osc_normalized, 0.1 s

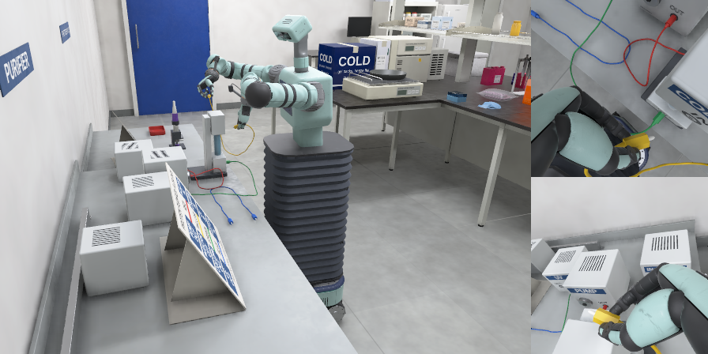R 430 -24 1192, -22 83 -51, 95 5 -32, 2, tips 13 29 104, 13 50 105, 6 37 54. L 316 69 1076, 13 -68 -72, -13 -73 67, 3, tips 13 -27 105, 13 -48 105, 6 -37 54. Base. Camera 605 1808 1582, -21 -90 -39, -97 23 1

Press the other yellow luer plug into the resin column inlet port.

[-0.004, 0.031, 0.000, -0.030, -0.056, 0.034, 1.00, 0.000, 0.000, 0.000, 0.000, 0.000, 0.000, 0.000, 0.000, 0.000, 0.003, -0.026, -0.013, 0.007, -0.034, 0.097, 1.00, 0.000, 0.000, 0.000, 0.000, 0.000, 0.000, 0.000, 0.000, 0.000, 0.000, 0.000, 0.000]
